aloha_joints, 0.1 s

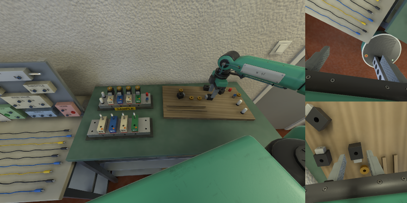R joints 80 85 -88 106 -93 84 -43, 476 -531 69, -1 -1 -100, -90 43 1, 44. L joints 7 99 16 123 110 -104 36, 382 448 290, 0 0 -100, 0 -100 0, 110. Torso joints 624. Base. Head -20 49. Camera 126 -27 562, 62 -23 -75, -34 -94 0
[0.118, 1.724, 0.286, 2.148, 1.928, -1.817, 0.636, 1.00, 1.397, 1.476, -1.529, 1.850, -1.627, 1.460, -0.749, 0.40, 0.624, 0.000, 0.000, 0.000, -0.350, 0.849]

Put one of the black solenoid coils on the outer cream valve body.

[0.118, 1.724, 0.286, 2.148, 1.928, -1.817, 0.636, 1.00, 1.364, 1.466, -1.544, 1.839, -1.643, 1.415, -0.748, 0.40, 0.624, 0.000, 0.000, 0.000, -0.349, 0.849]
